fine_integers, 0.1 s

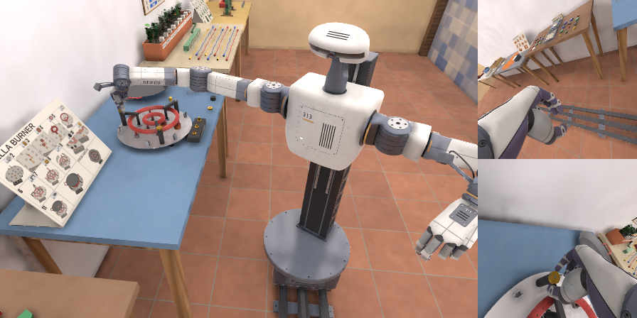R 330 -885 113, 0 1 -100, -25 -97 -1, 17, tips 15 24 125, 15 70 125, 7 43 73, -10 40 65, -21 39 58. L 420 410 223, 0 -1 -100, -94 34 0, 25, tips 15 -27 124, 24 -67 126, 7 -67 126, -10 -40 66, -21 -40 60. Base. Camera 1008 308 819, -62 -47 -63, -59 80 -1
33002,-88540,11315,-31105,3944,76,1719,1503,2419,12457,1472,6959,12530,655,4316,7310,-953,4035,6464,-2119,3927,5809,42007,40982,22298,17994,-25652,101,2499,1476,-2673,12429,2384,-6684,12555,683,-6661,12557,-980,-3991,6596,-2117,-3954,5955,0,0,0

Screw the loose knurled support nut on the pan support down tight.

33000,-88540,11312,-31106,3943,81,844,1528,3034,12459,1472,6459,12530,574,4313,7466,-952,4032,6592,-2116,3928,5938,42015,40995,22274,17994,-25651,99,2476,1483,-2641,12455,2386,-6679,12557,684,-6655,12560,-983,-3995,6577,-2153,-3961,5903,1,0,0
